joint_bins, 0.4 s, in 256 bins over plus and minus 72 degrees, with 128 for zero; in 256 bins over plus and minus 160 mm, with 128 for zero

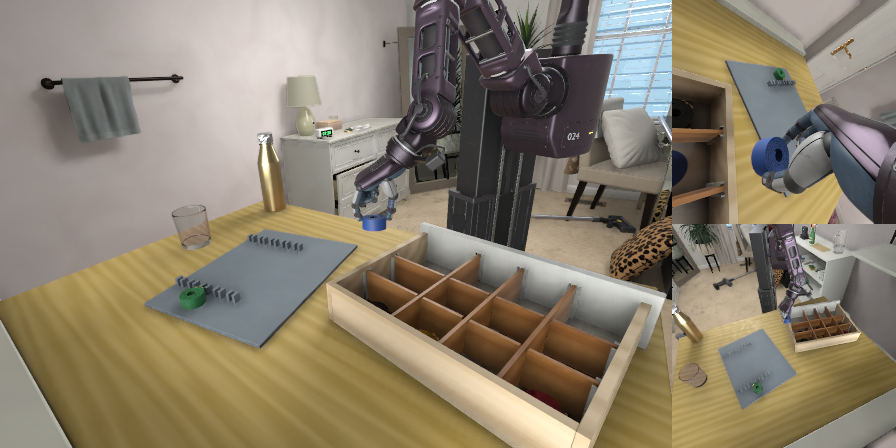R joints 0 140 -68 121 81 -43 128, 112 -564 152, -14 6 -99, -44 -90 1, 27, tips 12 12 104, 12 64 105, 5 38 53, -8 34 48, -18 34 43. Torso joints 703. Base. Camera 631 -861 391, -85 36 -39, 41 91 -7

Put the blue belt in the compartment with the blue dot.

127 113 146 129 109 115 151 35 128 128 128 128 128 128 128 128 128 128 128 128 128 128 128 128 128 128 128
